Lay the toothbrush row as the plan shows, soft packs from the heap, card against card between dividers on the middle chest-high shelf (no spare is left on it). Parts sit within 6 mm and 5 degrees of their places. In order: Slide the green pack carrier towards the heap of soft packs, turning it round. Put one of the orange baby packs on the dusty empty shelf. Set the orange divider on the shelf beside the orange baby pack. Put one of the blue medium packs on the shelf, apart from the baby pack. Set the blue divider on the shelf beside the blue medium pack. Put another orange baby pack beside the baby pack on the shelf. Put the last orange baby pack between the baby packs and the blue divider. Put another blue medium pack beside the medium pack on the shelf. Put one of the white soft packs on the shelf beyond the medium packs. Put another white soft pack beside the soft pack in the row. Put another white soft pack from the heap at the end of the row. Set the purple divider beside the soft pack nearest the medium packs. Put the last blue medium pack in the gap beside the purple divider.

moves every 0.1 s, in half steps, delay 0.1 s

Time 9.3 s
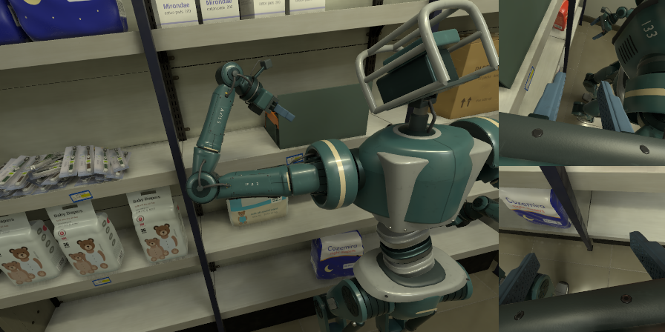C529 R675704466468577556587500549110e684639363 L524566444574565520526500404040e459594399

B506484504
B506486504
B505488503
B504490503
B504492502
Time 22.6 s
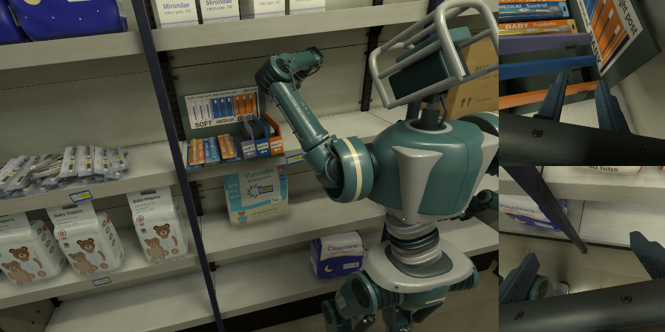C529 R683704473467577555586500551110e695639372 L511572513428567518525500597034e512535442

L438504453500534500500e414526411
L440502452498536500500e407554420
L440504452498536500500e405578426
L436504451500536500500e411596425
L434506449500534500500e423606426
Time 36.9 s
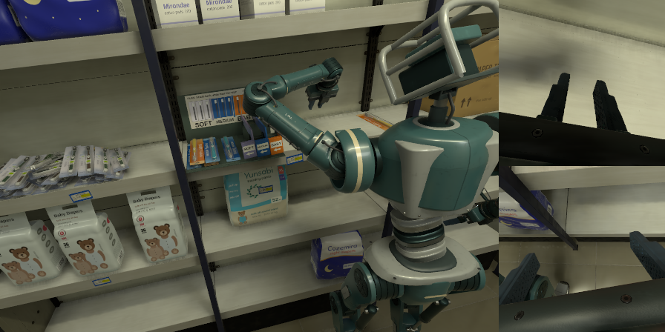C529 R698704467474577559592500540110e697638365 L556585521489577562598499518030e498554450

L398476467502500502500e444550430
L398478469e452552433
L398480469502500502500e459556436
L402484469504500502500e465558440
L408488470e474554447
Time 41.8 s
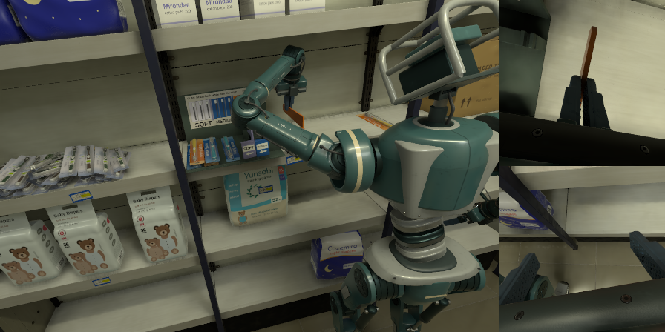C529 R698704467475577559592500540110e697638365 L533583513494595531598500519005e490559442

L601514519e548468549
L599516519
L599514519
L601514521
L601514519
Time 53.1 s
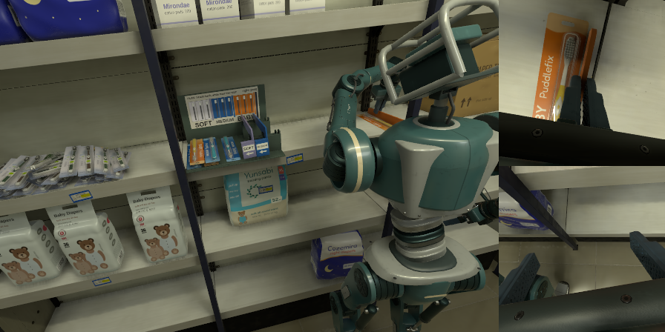C529 R698704467474577559592500540110e697638365 L634605542493595531598502519005e578560481

hold
L498498500
hold
L500498500
hold
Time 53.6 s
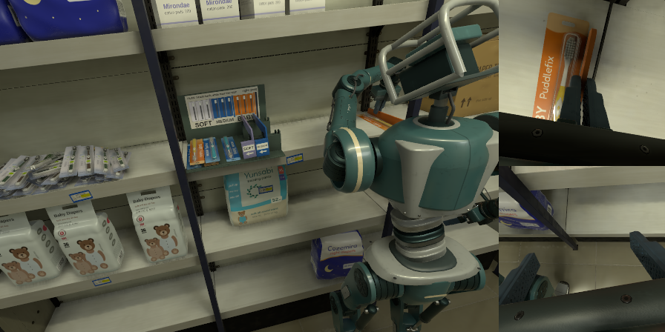C529 R698704467474577559592500540110e697638365 L634606542493595530598501519005e578560481

hold
hold
L498498502500500500517
hold
hold
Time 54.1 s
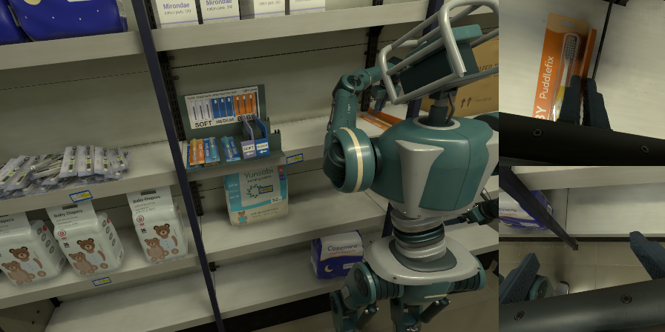C529 R698704467474577559592500540110e697638365 L634605542493595530598501519010e578560481

hold
hold
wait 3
L502500498
hold
hold
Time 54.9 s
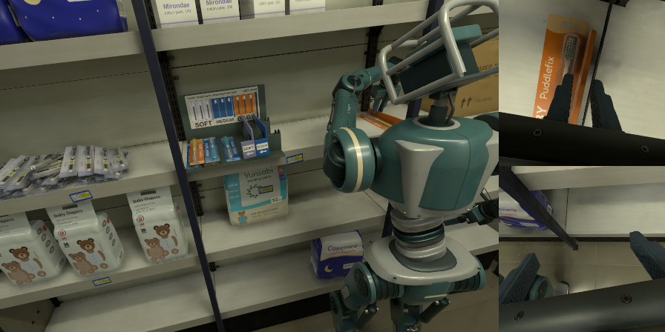C529 R698704467474577559592500540110e697638365 L634605542493595530598502519022e578560481

hold
L496474498
L485452496502500500512
L452450487504500500500
L417462477506500501500
L396474471506500501500
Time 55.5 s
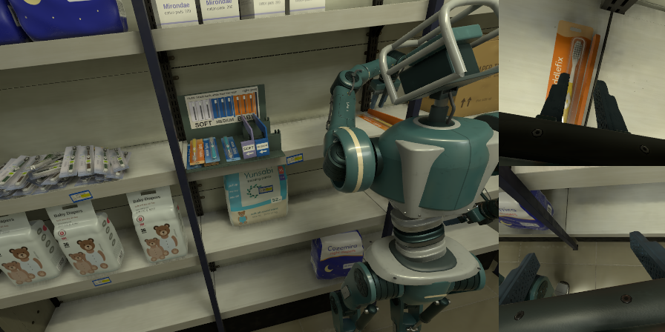C529 R698704467474577559592500540110e697638365 L630598541493594532598501519034e573555480

L394480470506500501500
L396484469506500501500
L396486469506500501500
L394484470506500501500
L392484470506498501500
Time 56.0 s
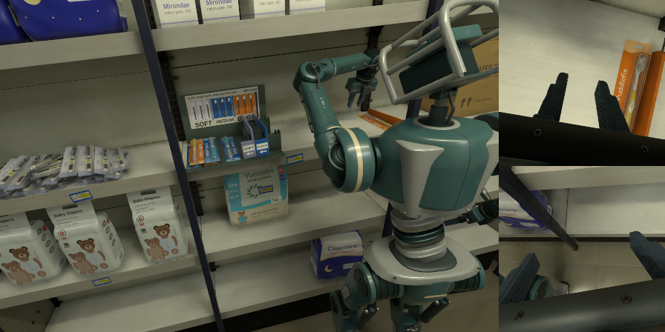C529 R698704467474577559592500540110e697638365 L601592532492592539598501519034e540546475

L392484472506498503500e404494448
L394484470506500503500
L394484470506500501500
L392484470506500501500
L392484470506500503500
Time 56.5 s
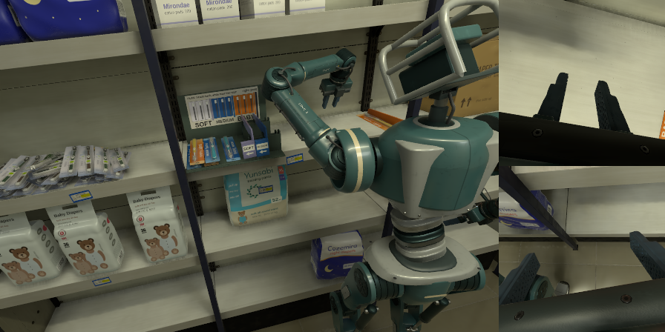C529 R698704467474577559592500540110e697638365 L572587524491589545598500519034e513546461

L396484469508500503500
L396484471508498501500e430536429
L394484472506498501500e438540428
L394484470506500501500e444548432
L396484469506500503500
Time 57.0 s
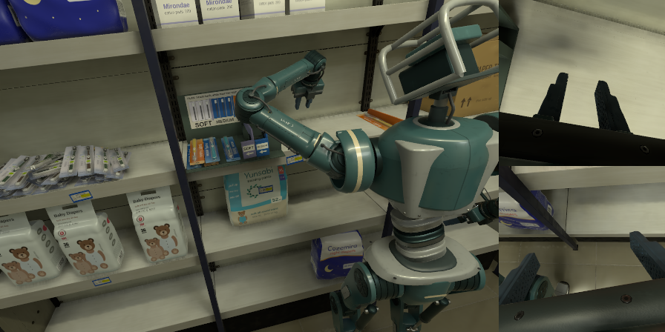C529 R698704467474577559592500540110e697638365 L542583516490585551598500520034e492557442

L394484470506500503500
L394486472506500501500
L394488472508498501500
L394492470508498501500
L394494470506500503500
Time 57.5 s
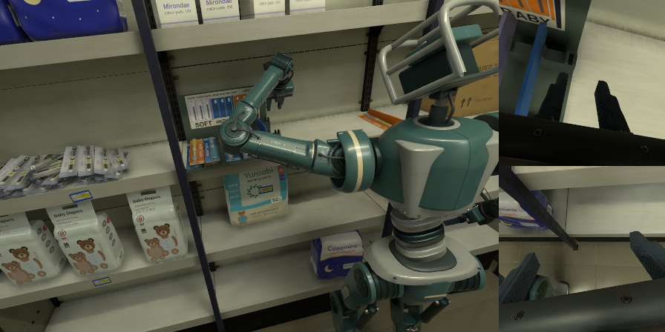C529 R698704467474577559592500540110e697638365 L513579507489581557598500519034e480574425

L392498470506500503500
L394500470508500501500
L396500469508500501500
L396504469506498501500
L396512469506498503500
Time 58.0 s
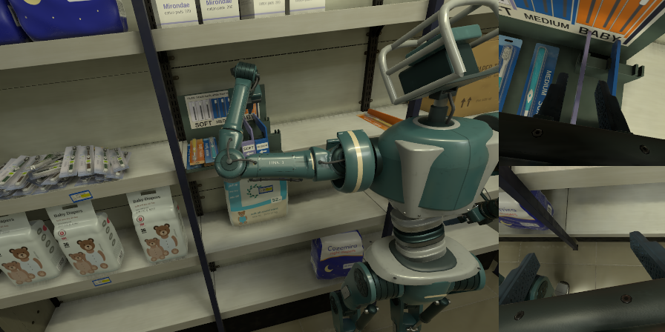C529 R698704467474577559592500540110e697638365 L483578498488577563598499519034e477590412

L398522471506500503500
L407526474506500501500
L425524478506500501500e504532483
L448520486e503524492
L475510493
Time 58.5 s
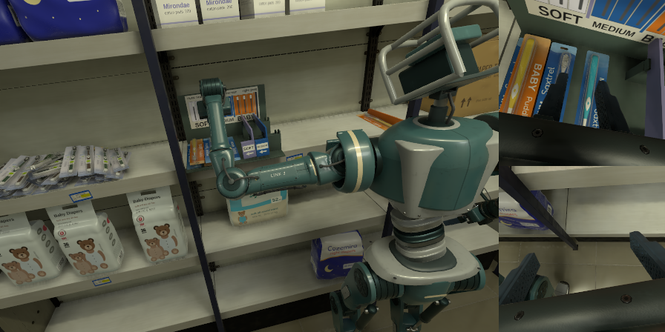C529 R698703467474577559592500540110e697638365 L457583491487572568598500519034e478600405

hold
hold
hold
hold
hold
L495518511502500500497
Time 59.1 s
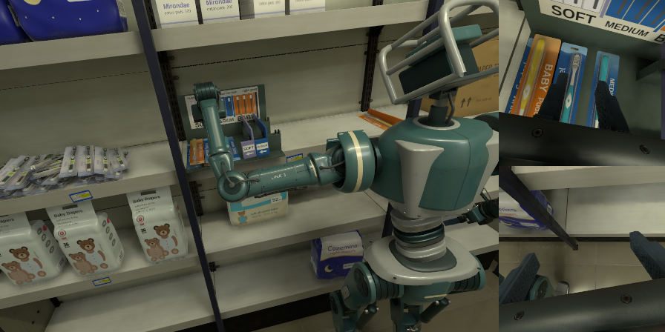C529 R698704467474577559592500540110e697638365 L454585490487572568598500519034e478601405

L490538519
L485554526502498500500
L483560528504498502500
L488556521
L493546511e505520491
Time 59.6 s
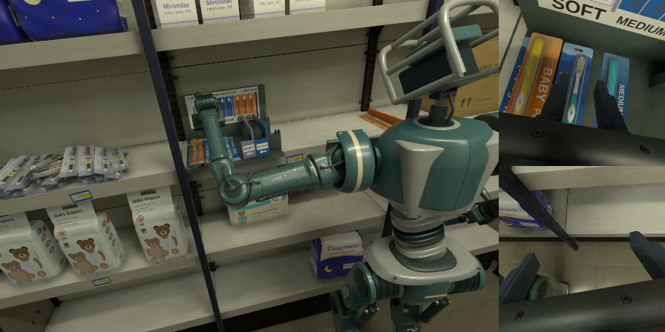C529 R698704467474577559592500540110e697638365 L451595495486571569598500520031e479604402

L499534506500500500497
L500524504
L500514502
hold
hold
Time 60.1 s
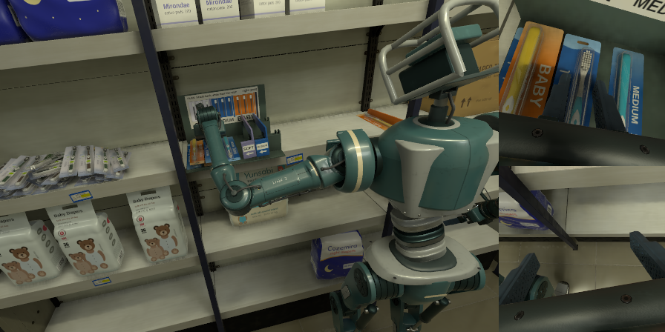C529 R698704467474577559592500540110e697638365 L450604497486570570598500520028e480607400

L500500500500500500497
hold
L500500500500500500497
hold
L500500498500500500497
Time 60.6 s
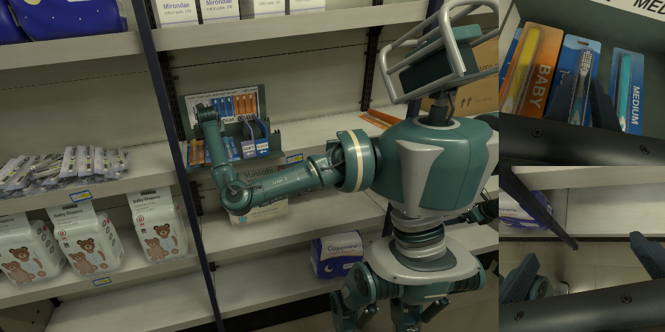C529 R698704467474577559592500540110e697638365 L450604497486570570598500520022e480607400

hold
L500500500500500500497
hold
hold
L500500500500500500497
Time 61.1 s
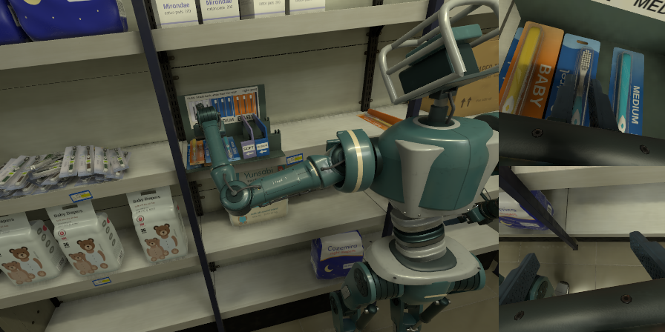C529 R698704467474577559592500540110e697638365 L450604497486570570598500520017e480607400

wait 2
L504476498
L512450497
L534432500
L557426504
L573424508
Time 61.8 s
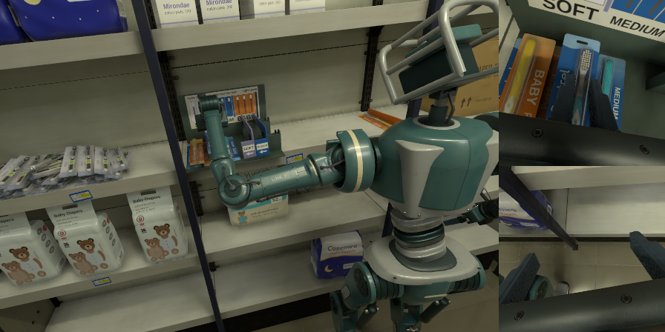C529 R698704467474577559592500540110e697638365 L456593497486570570598500520017e479604402

L582430511
L588444514
L595460518500502498500
L601478519
L607492520
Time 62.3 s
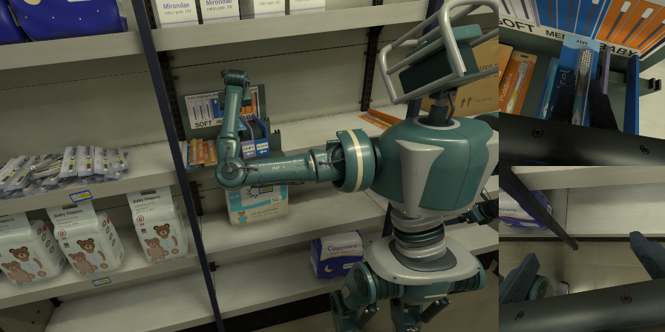C529 R698704467474577559592500540110e697638365 L480577501486570570598500520017e477593410

L607498520
L605500520
L605502522e508448535
L604506527e511444541
L602510529e515442547
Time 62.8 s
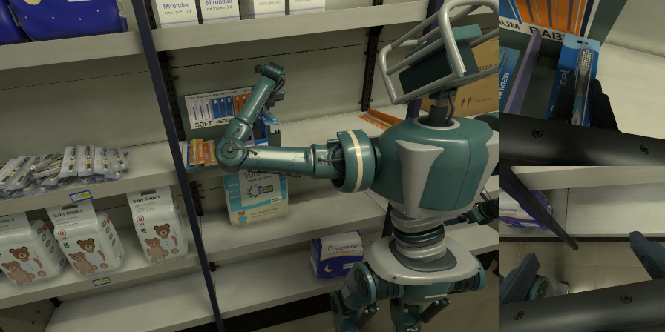C529 R698704467474577559592500539110e697638365 L509577507486570570598500520017e478582418

L600520533
L599522535
L599526537
L597526536
L599526535e548444569
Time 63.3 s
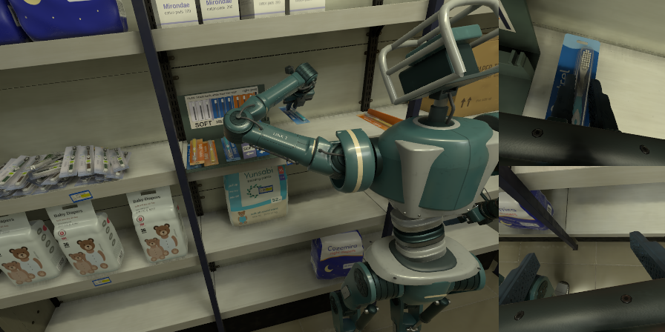C529 R698704467474577559592500540110e697638365 L536583516486570570598500520017e484567434

L599524537500502500500e558446570
L597524537e565456573
L597526536e569464573
L597524537e574470572
L597524537e580478570
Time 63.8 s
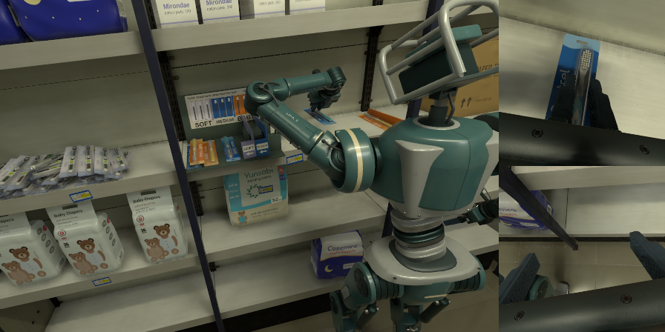C529 R698703467475577559592500540110e697638365 L563591526486571569598500519017e501553454

L595526536e582486563
L586530531e576494554
L571534526
L544536515
L519538506
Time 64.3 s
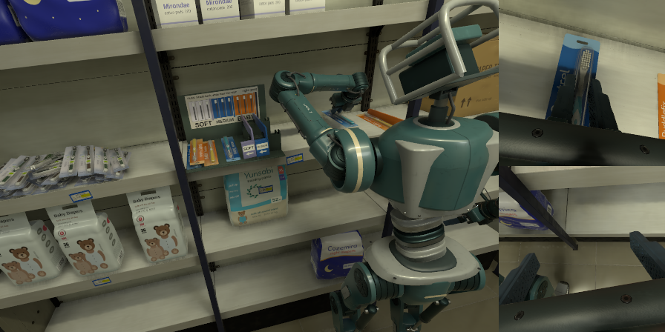C529 R698704467474577559592500539110e697638365 L586599535486571570598500519017e522550471

L502522502
hold
L500500500
hold
hold
L500504496
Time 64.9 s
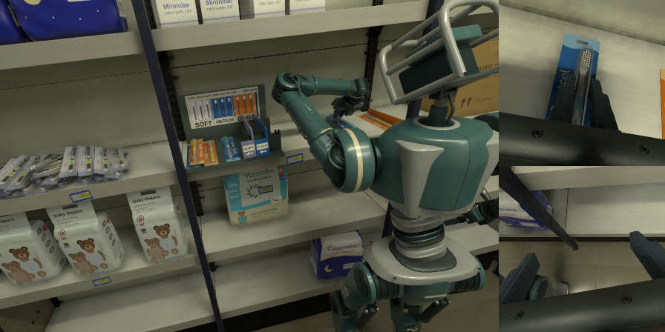C529 R698704467474577559592500540110e697638365 L588603535487570570598500519017e524552473

L499508494498500498500
L499510494
L501510494
L501510494
L501508494
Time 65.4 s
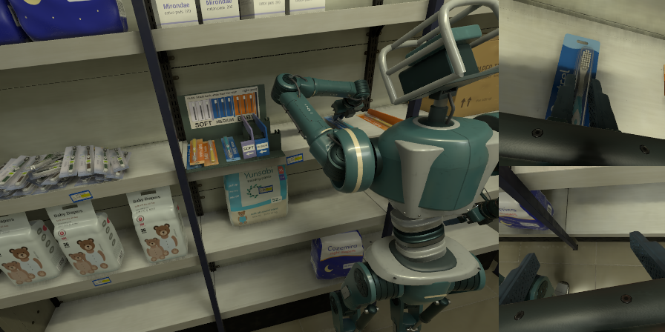C529 R698704467474577559592500540110e697638365 L588605534487571569598499519017e524553473

L502508496500498500500
L502508496
L502510498
L500508502
L498508504
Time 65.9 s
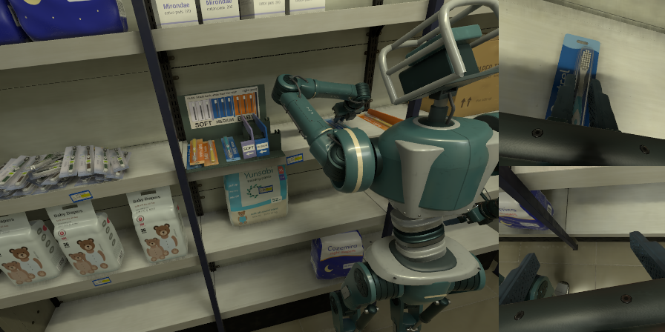C529 R698704467474577559592500540110e697638365 L588608533487571569598499520017e524554474

L498508504
L498506504
L500506504
L500508504
L500500500
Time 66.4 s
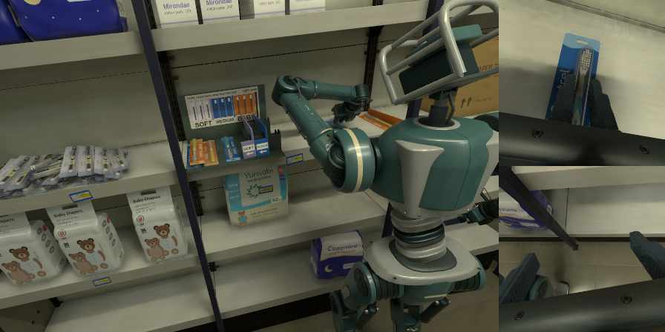C529 R698703467474577559592500540110e697638365 L588609534487571569598499520017e524555475

hold
hold
hold
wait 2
L500500500500500500509
hold
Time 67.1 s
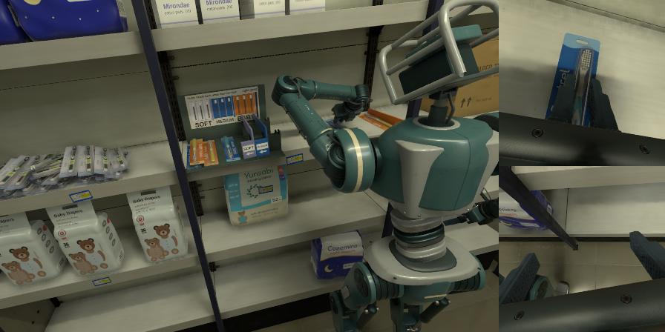C529 R698704467474577559592500540110e697638365 L588609534487571569598499520017e524555475

hold
hold
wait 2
L496478496
L487454493498500500504
L458450485
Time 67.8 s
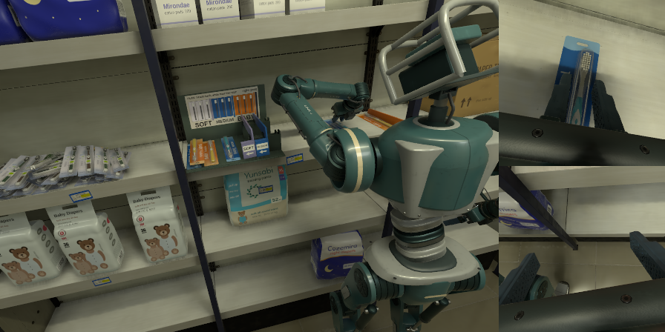C529 R698704467474577559592500540110e697638365 L587606533487571569598500519026e524554474

L425456476
L408464472
L406468468498500500500e418508433
L406470468e422514428
L406472468498500500500e426524428
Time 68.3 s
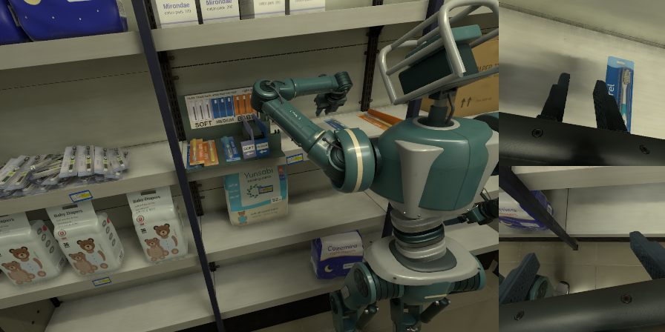C529 R698704467474577559592500540110e697638365 L566595526487572568598499519030e506554460

L404472468e429532425
L402472469498500500500e437538425
L404470468e446542428
L406472468498500502500e454544431
L406472468
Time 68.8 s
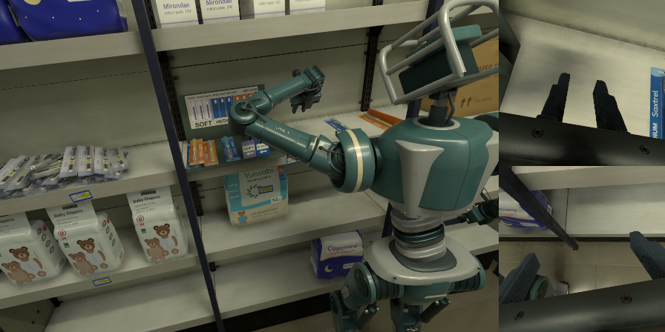C529 R698703467474577559592500540110e697638365 L539586517488573567598500519030e488563440

L404472468498500500500
L404472468
L402474467498500500500
L406480468
L412486472498500500500
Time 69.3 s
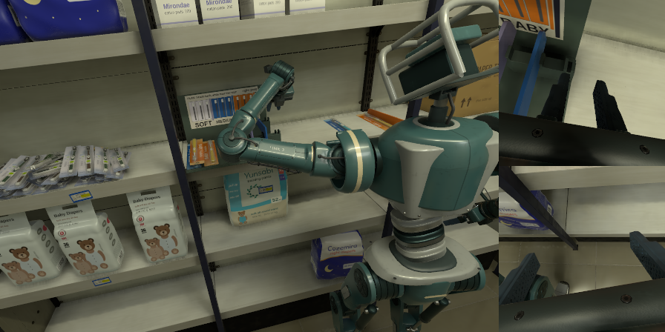C529 R698704467474577559592500540110e697638365 L510579507488574566598500518030e478580421

L431492478
L452496485
L475498493
hold
L500500500
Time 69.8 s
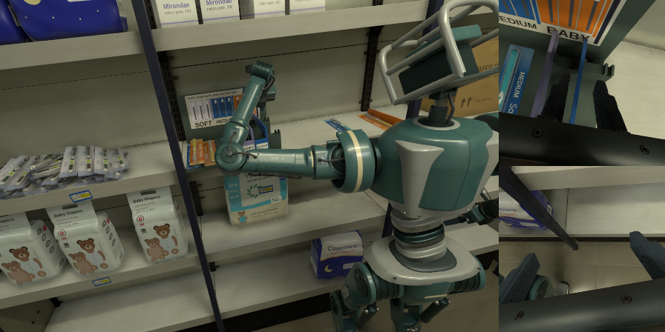C529 R698704467474577559592500540110e697638365 L499578504488574566598500518030e477585417

hold
L500502502
L499512510502498502500
L498524518506498503500
L498532520506498501500
L498536516504498500500
L499532510
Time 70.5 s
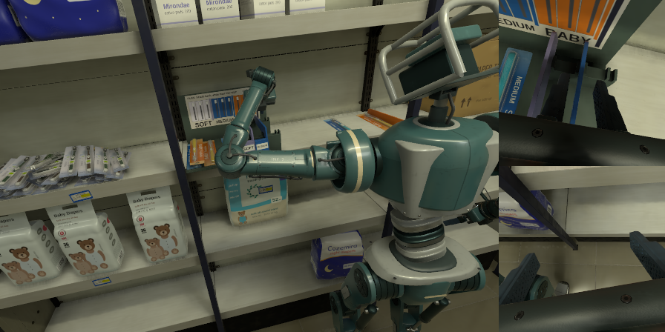C529 R698704467474577559592500540110e697638365 L498583507486572568598500519030e477587415

L500528504502500500500
L500516500
hold
hold
L500500502500500500470
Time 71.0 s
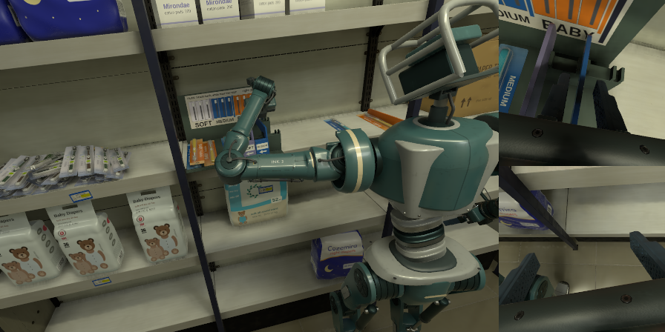C529 R698704467474577559592500540110e697638365 L498588508486571569598500520030e477590414

hold
L500500500
hold
hold
hold
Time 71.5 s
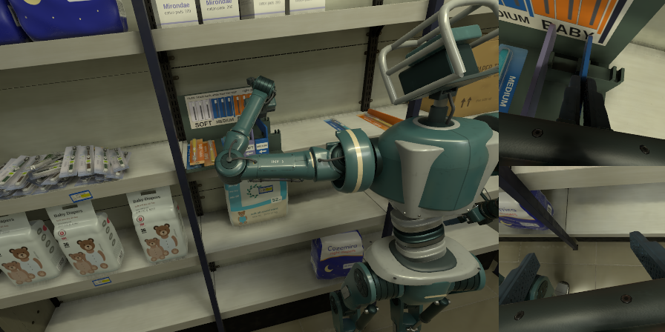C529 R698704467474577559592500540110e697638365 L498588508486571569598500520006e477589414

hold
hold
L506476497
L516456496
L553464502
L589482508e508448537
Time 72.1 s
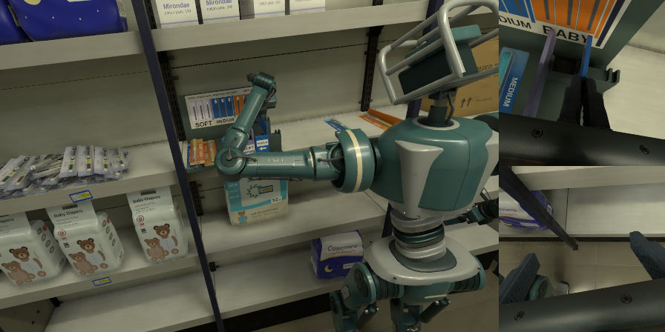C529 R697703467474577559592500540110e697638365 L499583508486571569598500519005e477587416

L606494512e511442541
L608498512e517436546
L608508514
L609514518500502500500
L609520520
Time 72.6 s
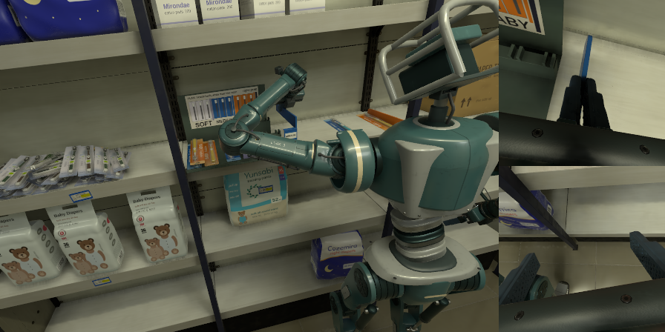C529 R698703467474577559592500540110e697638365 L527582511486571569598500520005e481571428

L607522520
L607524520e556442570
L607526520e566442571
L605524520e574452572
L607524520e583460573
